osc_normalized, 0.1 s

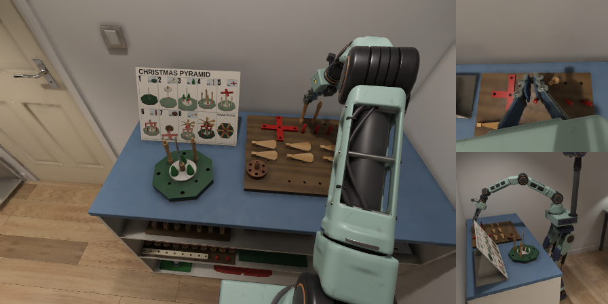R 797 -126 155, 51 13 -85, 25 -97 0, 9. Base. Head 5 48. Camera -2 142 680, 67 6 -74, 9 -100 0

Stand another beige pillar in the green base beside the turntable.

[0.000, 0.001, 0.006, 0.000, 0.000, 0.000, 1.00, 0.000, 0.000, 0.000, 0.000, 0.000]
